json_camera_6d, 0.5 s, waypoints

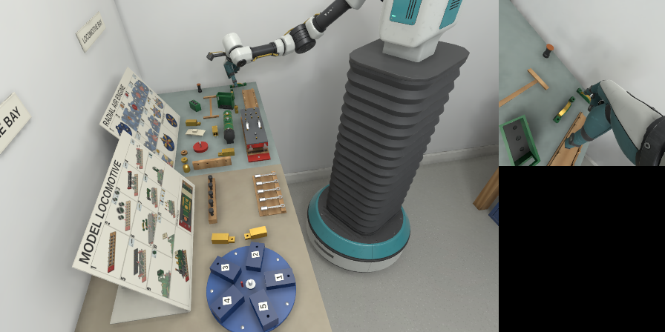R -83 -418 1379, 18 74 65, -32 -58 75, 71, tips 15 -12 123, 15 104 124, 6 44 75, -10 40 66, -21 39 60. Base. Camera 1553, -8 -73 -67
{"arm": {"position": [-0.083, -0.418, 1.379], "rotation": [-0.928, 0.347, -0.133, -0.325, -0.581, 0.746], "gripper": 0.071, "thumb": [0.015, -0.012, 0.123], "index": [0.015, 0.104, 0.124], "middle": [0.006, 0.044, 0.075], "ring": [-0.010, 0.040, 0.066], "little": [-0.021, 0.039, 0.060]}, "base": [0.000, 0.000, 0.000]}

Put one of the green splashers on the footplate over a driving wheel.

{"arm": {"position": [-0.089, -0.407, 1.406], "rotation": [-0.985, 0.164, -0.054, -0.152, -0.673, 0.723], "gripper": 0.071, "thumb": [0.015, -0.012, 0.123], "index": [0.015, 0.105, 0.124], "middle": [0.006, 0.044, 0.074], "ring": [-0.010, 0.040, 0.065], "little": [-0.022, 0.039, 0.059]}, "base": [0.000, 0.000, 0.000]}
